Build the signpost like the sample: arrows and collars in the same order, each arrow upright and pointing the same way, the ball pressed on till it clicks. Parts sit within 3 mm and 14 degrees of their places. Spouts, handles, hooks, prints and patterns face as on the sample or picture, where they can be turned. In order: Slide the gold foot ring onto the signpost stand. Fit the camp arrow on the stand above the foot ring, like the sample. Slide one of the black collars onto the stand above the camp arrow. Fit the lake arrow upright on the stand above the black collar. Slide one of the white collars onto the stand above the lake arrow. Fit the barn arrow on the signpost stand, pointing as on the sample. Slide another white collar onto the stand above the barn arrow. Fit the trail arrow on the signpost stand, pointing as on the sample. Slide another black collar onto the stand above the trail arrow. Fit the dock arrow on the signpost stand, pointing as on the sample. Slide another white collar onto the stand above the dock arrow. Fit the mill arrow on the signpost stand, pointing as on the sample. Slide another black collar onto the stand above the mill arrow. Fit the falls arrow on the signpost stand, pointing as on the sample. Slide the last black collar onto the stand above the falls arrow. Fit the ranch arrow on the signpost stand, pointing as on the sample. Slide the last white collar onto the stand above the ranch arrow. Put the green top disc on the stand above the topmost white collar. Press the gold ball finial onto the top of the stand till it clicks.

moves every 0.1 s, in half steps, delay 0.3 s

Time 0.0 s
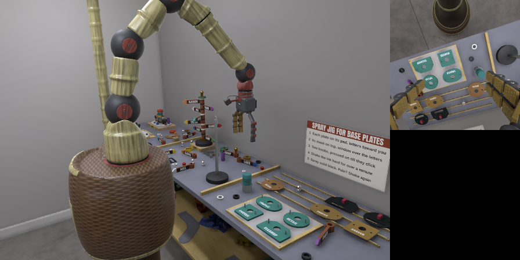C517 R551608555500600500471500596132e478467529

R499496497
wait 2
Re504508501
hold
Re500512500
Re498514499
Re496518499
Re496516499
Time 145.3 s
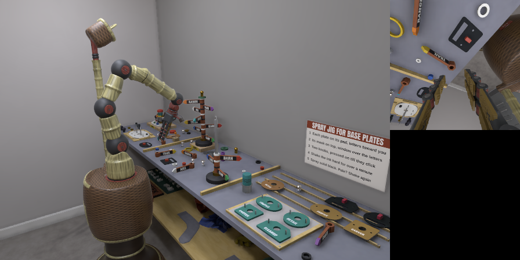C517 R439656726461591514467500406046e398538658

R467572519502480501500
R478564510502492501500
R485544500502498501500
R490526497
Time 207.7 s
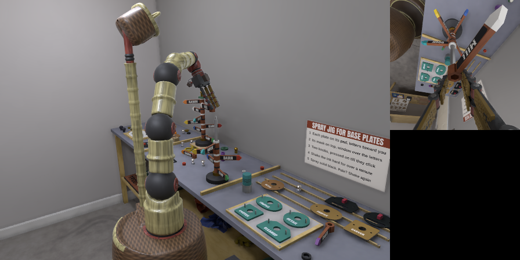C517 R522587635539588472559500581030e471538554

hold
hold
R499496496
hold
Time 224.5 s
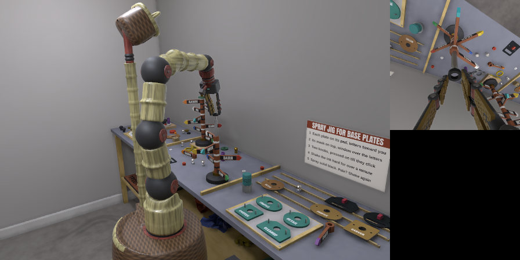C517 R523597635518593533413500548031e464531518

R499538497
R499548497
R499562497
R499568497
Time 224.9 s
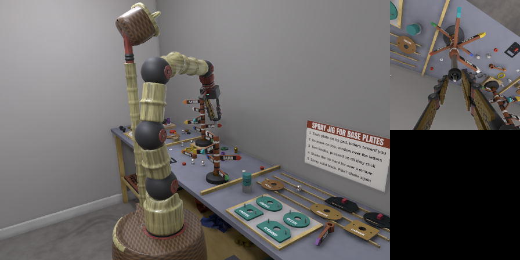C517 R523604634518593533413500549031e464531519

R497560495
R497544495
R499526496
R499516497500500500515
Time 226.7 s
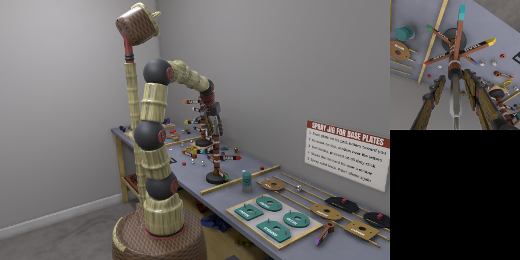C517 R523623633518593533413500549046e464532518

R526480397499504502482
R549504402497506501500
R565522407
R570530409498506499500
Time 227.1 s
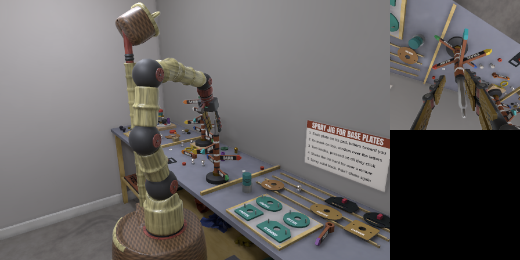C517 R522614616519592534413500549046e455532503

R570530409498506499500
R569530408496506499500
R570530409496506499500
R572530409498506499500
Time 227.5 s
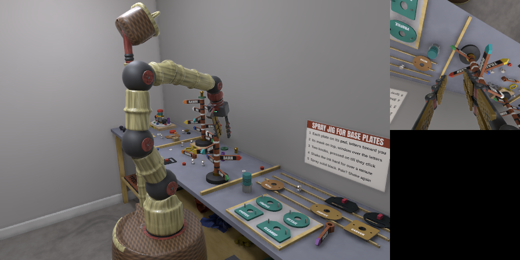C517 R535619597519592533415499552031e449533502

R570530409498506499500
R570532409496506499500
R570532409496508499500
R570532409
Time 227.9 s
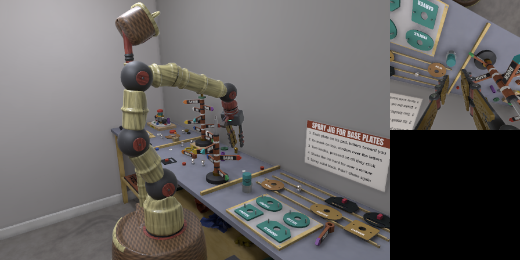C517 R550625578519593532416499555028e450533507

R570530411499506497500
R570530409498506499500
R570530409498506499500
R570532409496506499500
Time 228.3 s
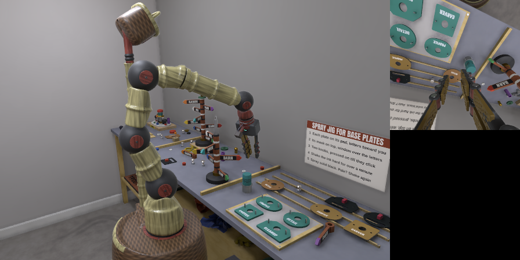C517 R564632560520593530418499558028e457533512

R570534409496506499500
R570532409498506499500
R570530409498506499500
R570530409499506497500
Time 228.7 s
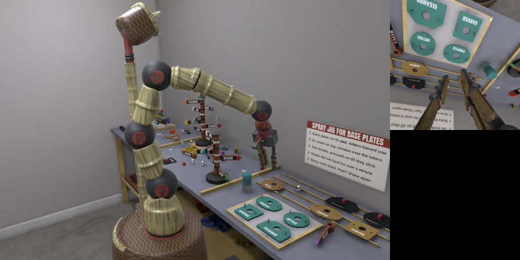C517 R579639542521593529421499561028e471534514

R570532411499506497500
R570532411498508499500
R570532411
R569538413496506499500
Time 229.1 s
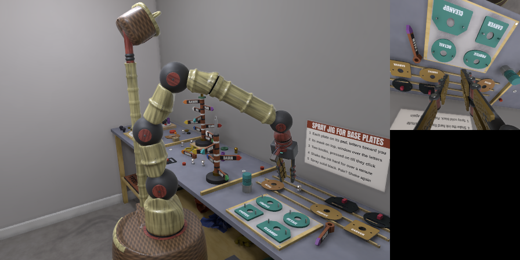C517 R594645523522593528423499564028e486537511

R566546418496506499500
R558564436
R547582456499504497500
R532586479
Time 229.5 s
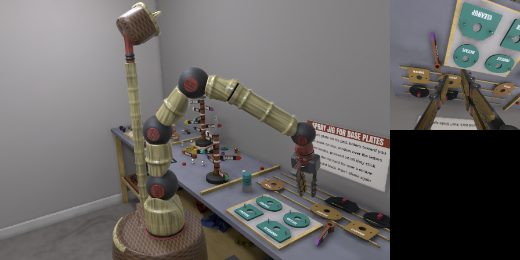C517 R607652507523594527425499566028e499541506

R519574493
R510550503
R503532505
R499512502
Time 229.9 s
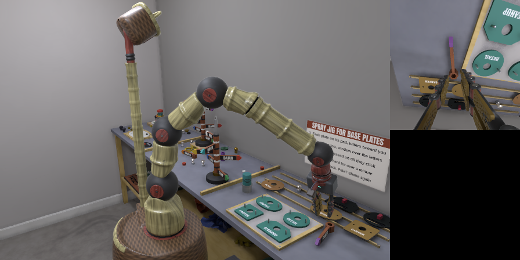C517 R618667497523594526427499568028e514549500

hold
R498498499
hold
hold
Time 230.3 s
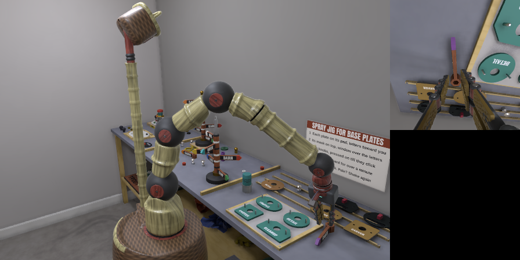C517 R619675497524594525427500568028e518553500

hold
R497496503
R496496505
hold
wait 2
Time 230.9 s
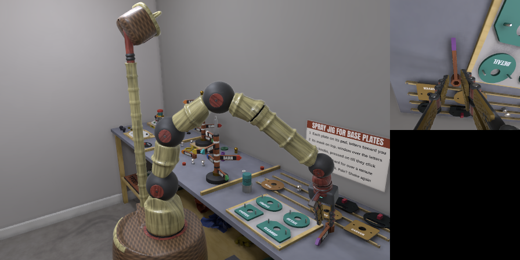C517 R619676497524594525427500568028e518553500

R499514502
R503530505
R504546508500498500500
R506546508500498500500
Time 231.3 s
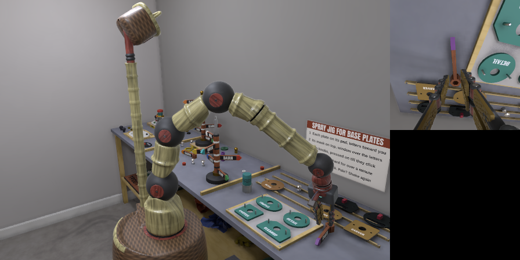C517 R619677497524594525427501568028e518553500

R502536507
R501520504
R497506503
hold
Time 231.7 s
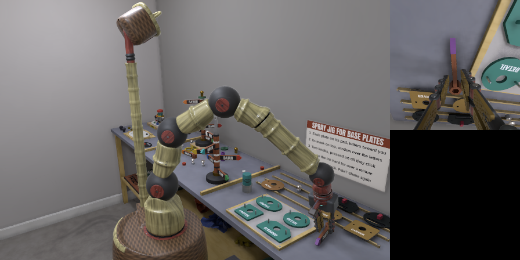C517 R621687499523594526426500568028e523558499

hold
R500496500500500500472
hold
hold
hold
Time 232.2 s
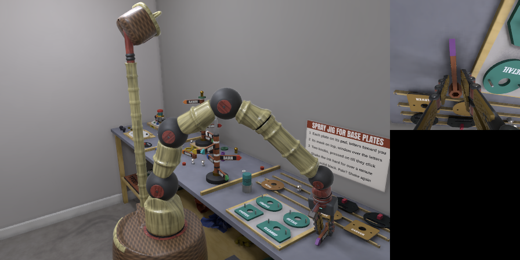C517 R621688499524594526426500568028e524558499

hold
hold
hold
hold
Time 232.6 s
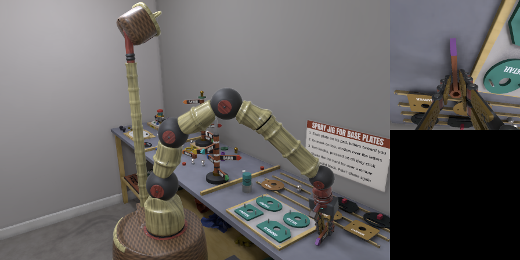C517 R621688499524594526426500568012e524558499

hold
hold
R494480500
R492460498
